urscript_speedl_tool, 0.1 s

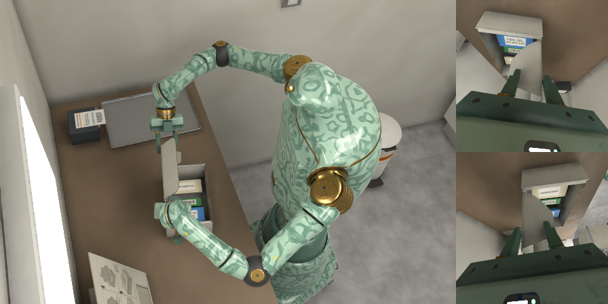R -134 1507 1082, 3 82 -57, 98 10 20, 46. L -104 1507 846, -10 82 56, -99 -9 -5, 46. Base. Camera 1705, 4 81 58, 100 -5 0

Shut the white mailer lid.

speedl(in_tool([0.000, 0.098, 0.008, 0.61, 0.15, -0.52]), a=5) # right
rq_move(148) # right
speedl(in_tool([0.000, -0.096, 0.013, -0.63, 0.11, 0.57]), a=5) # left
rq_move(149) # left
set_base([0.000, 0.000, 0.00])
